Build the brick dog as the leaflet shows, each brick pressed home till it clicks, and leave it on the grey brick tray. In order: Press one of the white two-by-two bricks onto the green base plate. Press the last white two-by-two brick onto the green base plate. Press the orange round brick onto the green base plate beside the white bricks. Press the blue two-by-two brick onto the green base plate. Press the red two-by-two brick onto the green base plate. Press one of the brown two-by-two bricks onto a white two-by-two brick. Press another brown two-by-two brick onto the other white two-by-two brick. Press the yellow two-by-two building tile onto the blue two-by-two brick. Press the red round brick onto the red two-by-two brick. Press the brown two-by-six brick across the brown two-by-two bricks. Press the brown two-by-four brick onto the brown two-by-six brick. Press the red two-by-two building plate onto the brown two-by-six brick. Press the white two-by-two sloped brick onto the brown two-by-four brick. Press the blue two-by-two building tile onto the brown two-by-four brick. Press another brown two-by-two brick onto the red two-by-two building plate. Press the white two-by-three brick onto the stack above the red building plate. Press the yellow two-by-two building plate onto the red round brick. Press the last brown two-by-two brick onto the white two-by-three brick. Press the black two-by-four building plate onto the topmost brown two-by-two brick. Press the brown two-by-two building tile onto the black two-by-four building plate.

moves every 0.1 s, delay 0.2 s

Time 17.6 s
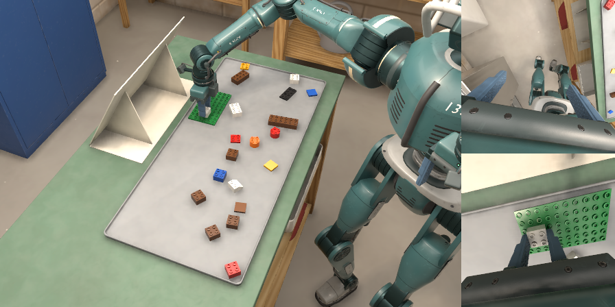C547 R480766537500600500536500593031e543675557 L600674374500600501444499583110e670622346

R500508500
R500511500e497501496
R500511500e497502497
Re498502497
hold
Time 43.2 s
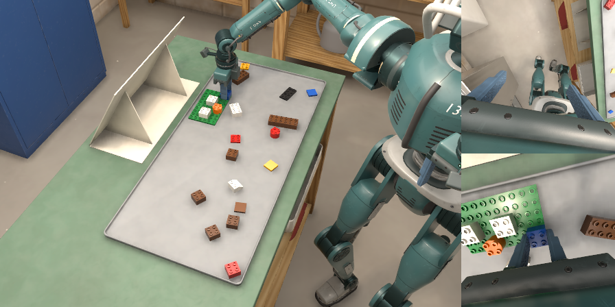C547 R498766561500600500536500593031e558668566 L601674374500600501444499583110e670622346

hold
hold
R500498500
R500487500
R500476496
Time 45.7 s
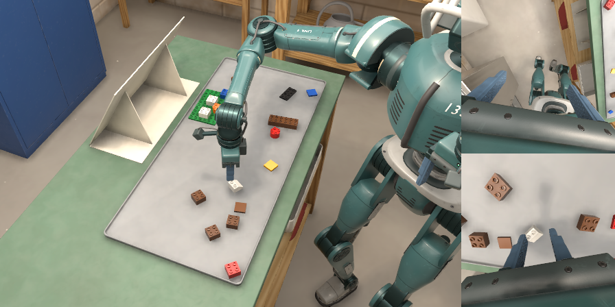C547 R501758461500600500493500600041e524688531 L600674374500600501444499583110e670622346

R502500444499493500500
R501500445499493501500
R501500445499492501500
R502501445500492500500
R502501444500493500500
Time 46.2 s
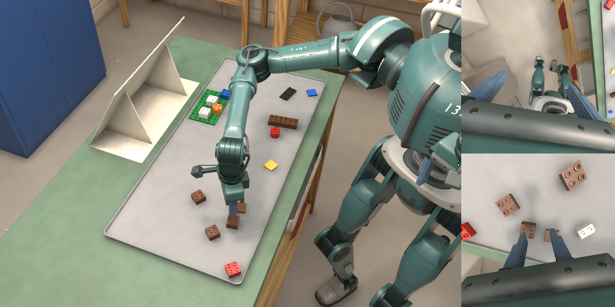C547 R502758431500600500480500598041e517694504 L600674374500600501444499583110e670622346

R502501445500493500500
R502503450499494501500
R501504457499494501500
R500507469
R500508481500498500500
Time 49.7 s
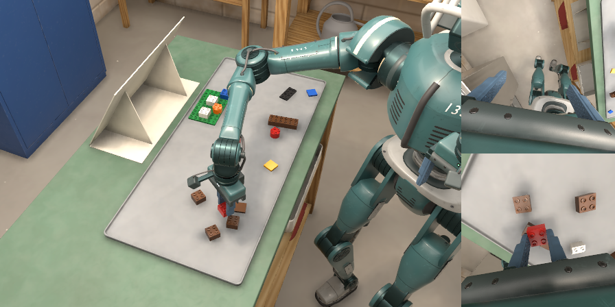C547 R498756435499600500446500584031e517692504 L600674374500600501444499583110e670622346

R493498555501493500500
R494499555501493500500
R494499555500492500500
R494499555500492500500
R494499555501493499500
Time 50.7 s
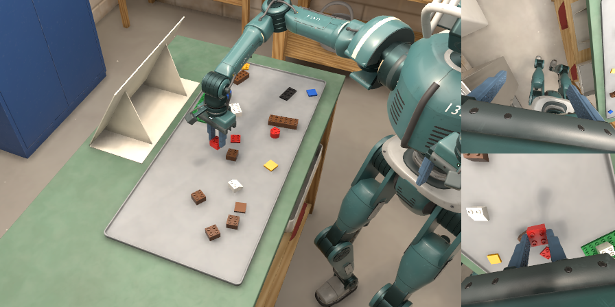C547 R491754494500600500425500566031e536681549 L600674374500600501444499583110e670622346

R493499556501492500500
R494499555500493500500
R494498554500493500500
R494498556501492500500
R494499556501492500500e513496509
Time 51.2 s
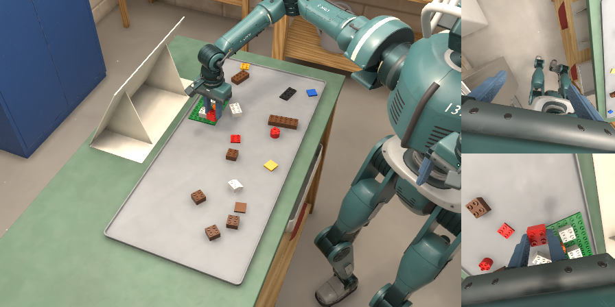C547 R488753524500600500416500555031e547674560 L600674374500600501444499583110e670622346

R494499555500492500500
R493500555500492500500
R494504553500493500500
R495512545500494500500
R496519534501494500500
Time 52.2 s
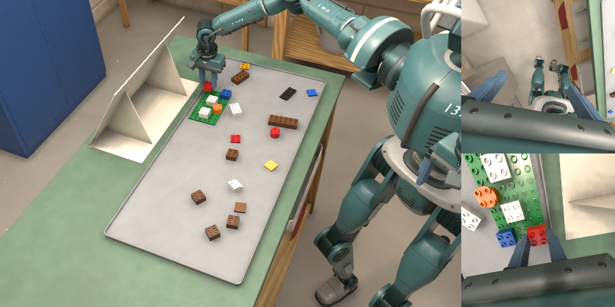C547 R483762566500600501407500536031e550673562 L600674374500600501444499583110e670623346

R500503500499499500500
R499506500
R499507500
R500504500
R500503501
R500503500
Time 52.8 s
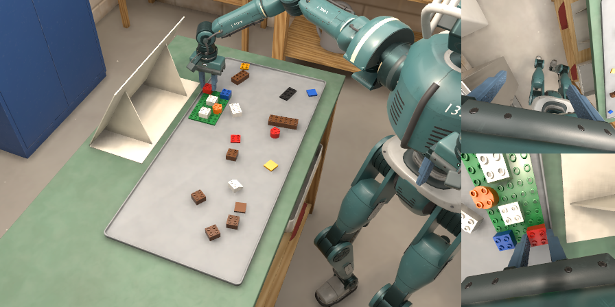C547 R482764566500600500407500536031e549674561 L600674374500600501444499583110e670623346

R500505500
R500507500
R500510500
R500512499
hold
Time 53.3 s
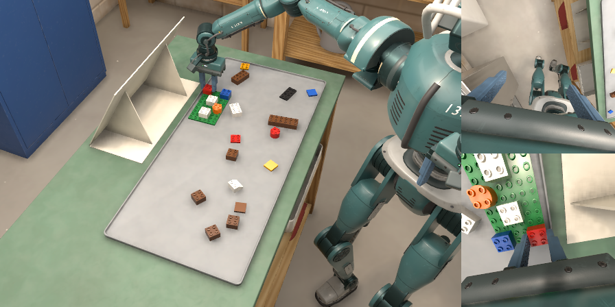C547 R482765567499600500407500536031e548675561 L601674374500600501444499583110e670622346

hold
hold
R500505500
R500501500500500499510
hold
R500500499
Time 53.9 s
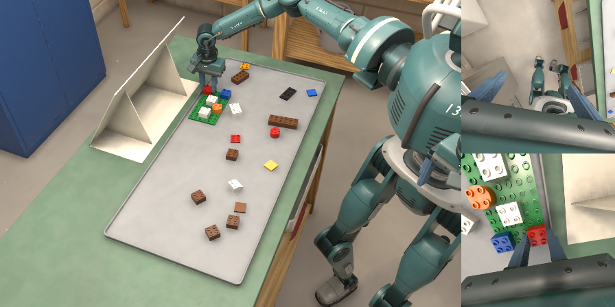C547 R482765567500600500407500536031e548675560 L601674374500600501444499583110e670623346

hold
R500497500
R500488500
R501478497
R505477481
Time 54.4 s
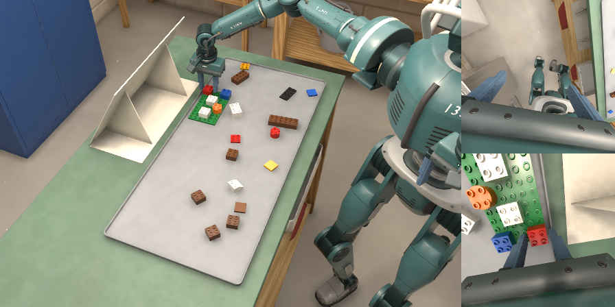C547 R482765566501600500407501536041e548675560 L600674374500600501444499583110e670623346

R510483463500499500500
R513492453500498500500
R513499450e506499504
R513502448500498500500
R513502448
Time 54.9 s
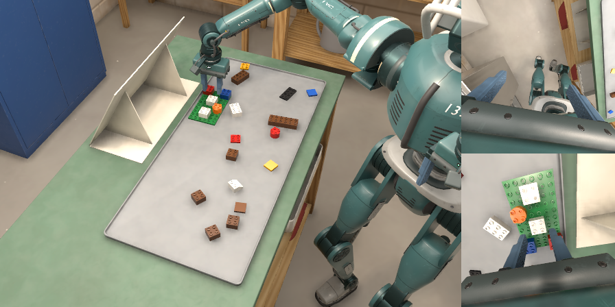C547 R487756551500600500406500534041e554670564 L600674374500600501444499583110e670622346

R514503449499498500500
R514503450
R513503450500499500500
R513503449500498500500
R514502448
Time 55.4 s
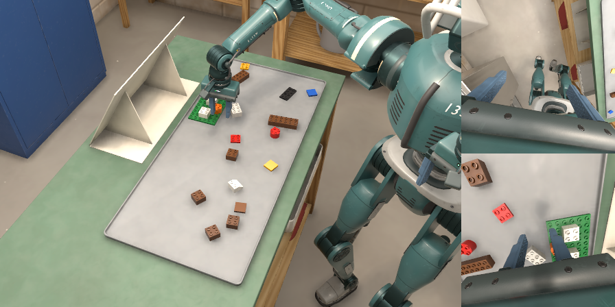C547 R494758523500600500405500532041e551672563 L600674374500600501444499583110e670622346

R513503451500499500500
R512504456500498500500
R510506461
R508508472
R505509482
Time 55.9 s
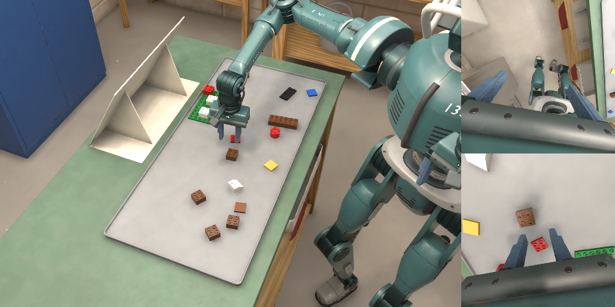C547 R501760497500600500404500528041e542678556 L600674374500600501444499583110e670622346

R502506492
hold
hold
R500505501
R500510502500501500500
R500512502
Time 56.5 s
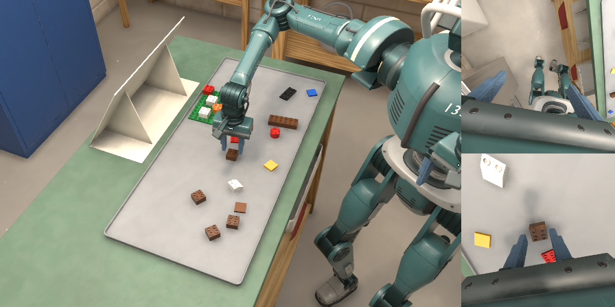C547 R503762491500600500404500528041e538681552 L600674374500600501444499583110e670622346

R500510501
R500508501
R500506500
hold
hold
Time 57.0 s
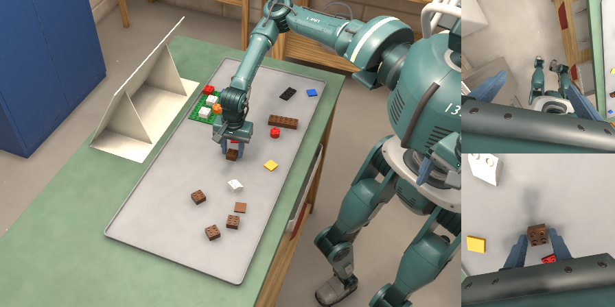C547 R503768491500600500404500529041e537682551 L600674374500600501444499583110e670622346

R500500500499500500460
hold
hold
hold
hold
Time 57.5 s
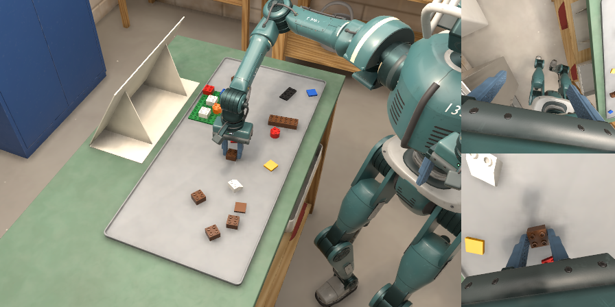C547 R503768491500600499404500529032e537683551 L600674374500600501444499583110e670622346

hold
R499491503
R496483508
R489482521500501500500
R483485533500502499500
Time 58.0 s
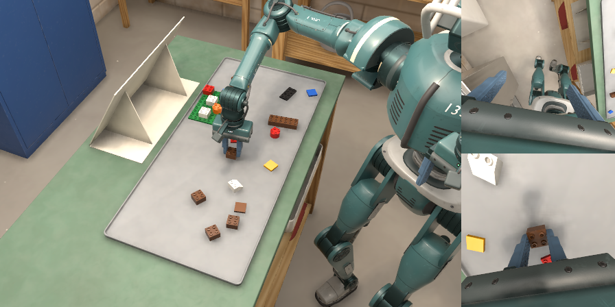C547 R503766492500600499404500529031e538682551 L600674374500600501444499583110e670622346

R480489541500502499500
R478491544500502500500
R478493546
R478494546500502500500
R478494544
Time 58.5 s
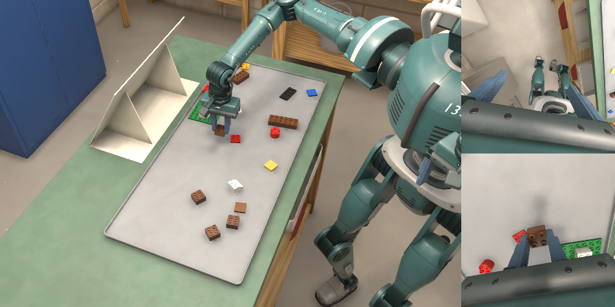C547 R493759512500600499405501532031e544676558 L600674374500600501444499583110e670622346

R479494543500502500500
R481494539
R485497532
R490503519501501500500
R496509508
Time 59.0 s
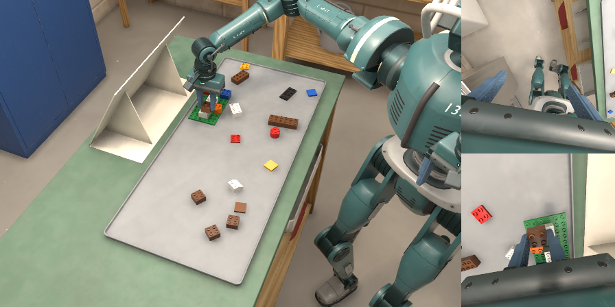C547 R482756534500600498406501535031e547674560 L600674374500600501444499583110e670622346

R499507502
hold
R500500499
hold
hold
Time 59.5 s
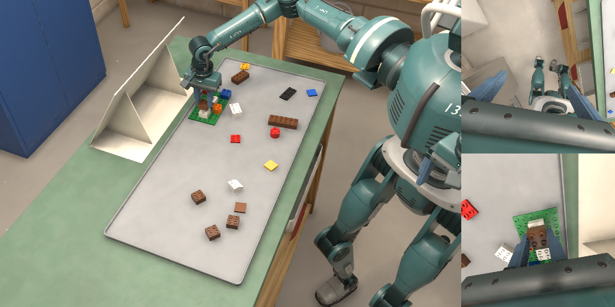C547 R480758538500600499407501536031e546675559 L600674374500600501444499583110e670622346

R500503500
R501506499
R500506499500500501500
R500503499
R500502500
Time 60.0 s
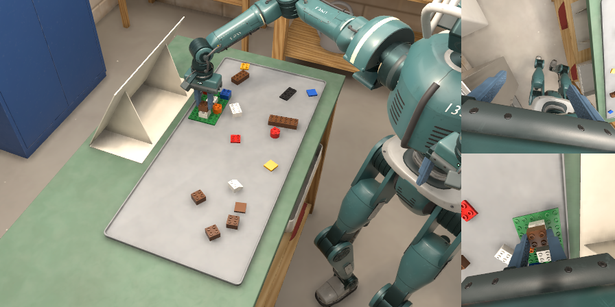C547 R480760537500600499407501536031e546675559 L600674374500600501444499583110e670622346

R500503501
R500505500
R500507500
R500509500
R500511500
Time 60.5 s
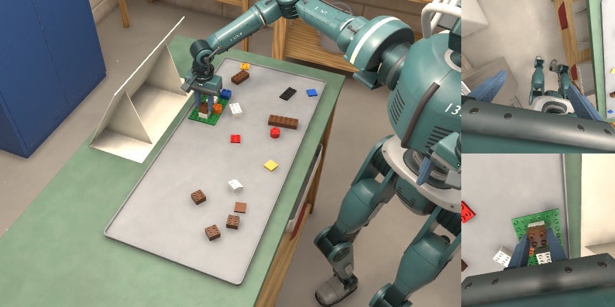C547 R480761537499600499407500536031e546675559 L601674374500600501444499583110e670622346

hold
hold
R500505500
R500501500500500499510
hold
R500500500
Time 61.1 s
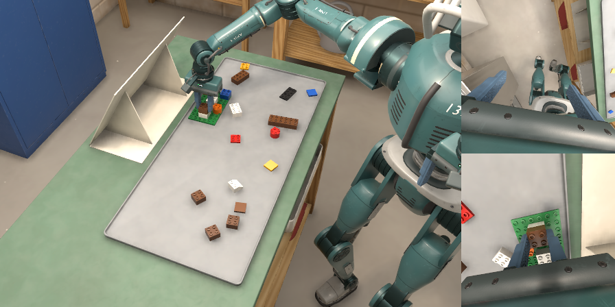C547 R480762537499600499407500536031e545676558 L601674374500600501444499583110e670622346

hold
R500497500
R500488500
R500478497
R500478481500503500500
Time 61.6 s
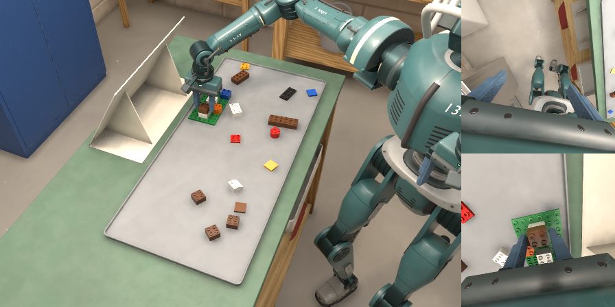C547 R480762537500600499407500536041e545676558 L600674374500600501444499583110e670622346

R499485463500507500500
R498494452500509500500
R499500449500510500500
R499503448500511500500
R499504448500511500500
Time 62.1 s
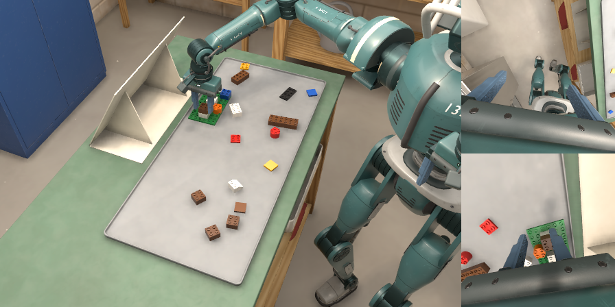C547 R480753524500600499410500544041e544676557 L600674374500600501444499583110e670622346

R499505448500511500500
R499505448500511500500
R499504448500510500500
R499504448500510500500e480511471
R499504449500511500500
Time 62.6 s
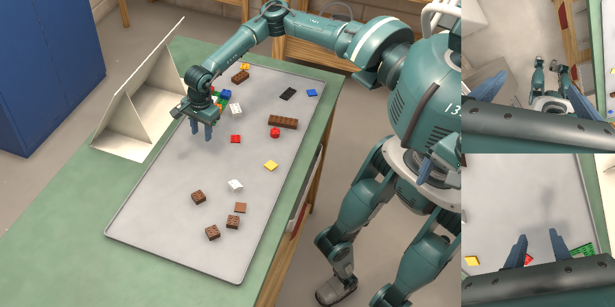C547 R480755496500600500421500561041e533684546 L600674374500600501444499583110e670622346

R499504448499511500500
R499505449499511500500
R499505450500510500500
R500506454500509500500
R500507462500508501500
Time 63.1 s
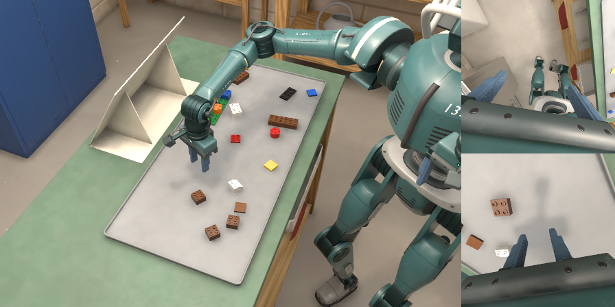C547 R479758469500600499434501575041e523691528 L600674374500600501444499583110e670622346

R500509474500505500500
R500509484500503500500
R500506493
R500502498
hold
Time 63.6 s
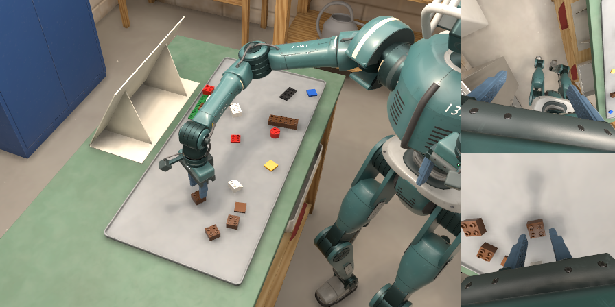C547 R479762451500600500444500583041e519695513 L600674374500600501444499583110e670622346

hold
R500505500
R500510500500501500500
R500512500
R499510500
R500508501
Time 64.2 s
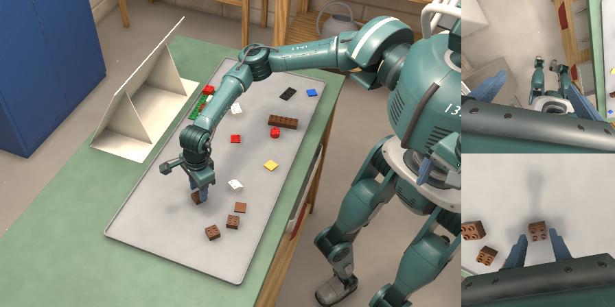C547 R479764450500600500445500583041e519696512 L600674374500600501444499583110e670623346

R500506500
hold
hold
R500500500500500500460
hold
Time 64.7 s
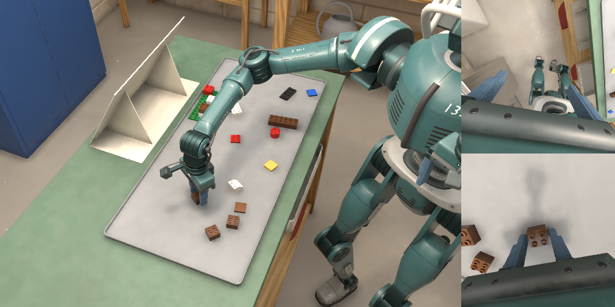C547 R479768450500600500445500583041e520698511 L600674374500600501444499583110e670623346

hold
hold
hold
hold
hold
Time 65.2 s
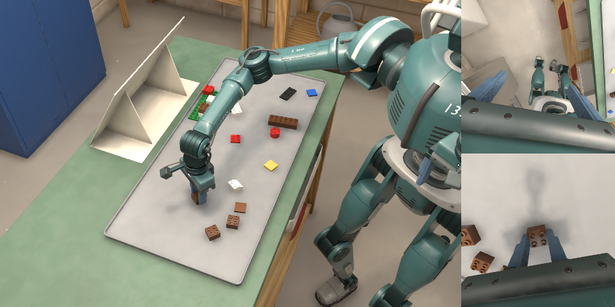C547 R479768450500600500445500583031e520698511 L600674374500600501444499583110e670623346

hold
R500494506500499500500
R501488515500498500500
R502486530500495500500
R504489544500492500500
R504491553500491500500
R504491554500491500500
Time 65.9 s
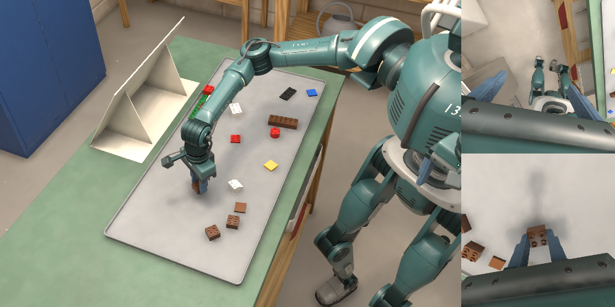C547 R480764459500600500440500580031e520695518 L600674374500600501444499583110e670623346

R504492554500491499500
R504492554500491499500
R504491553500491499500
R504491553500490500500
R503491554500490500500
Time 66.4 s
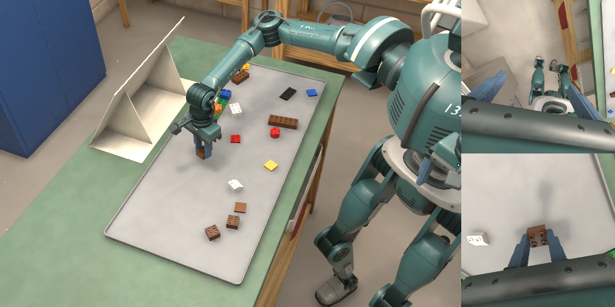C547 R481759488500600499428500569031e530688541 L600674374500600501444499583110e670623346

R504492554501491500500
R504492553501491500500
R504492554500491499500
R504491554500491499500
R504492553500491500500
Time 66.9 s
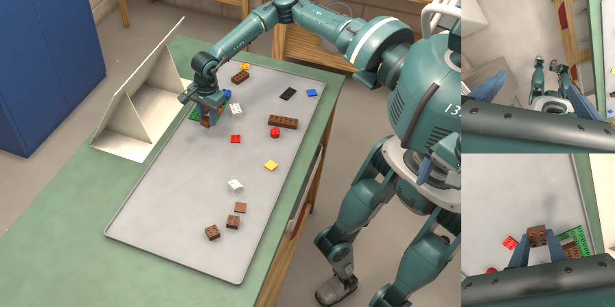C547 R483754517500600500417500555031e542678556 L600674374500600501444499583110e670623346

R504494554501490500500
R503497552501491500500
R503506544500492500500
R502515533500493500500
R501518518
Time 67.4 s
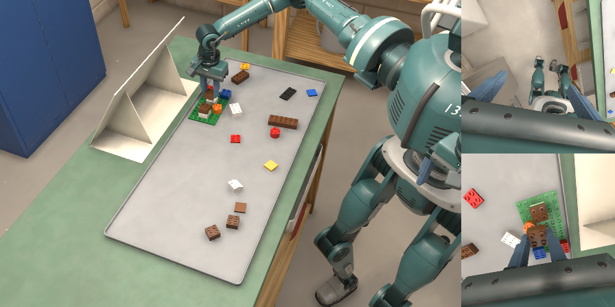C547 R485751546500600500409500541031e552669563 L600674374500600501444499583110e670623346

R501516507
R500509500500499500500
R500503499
hold
hold
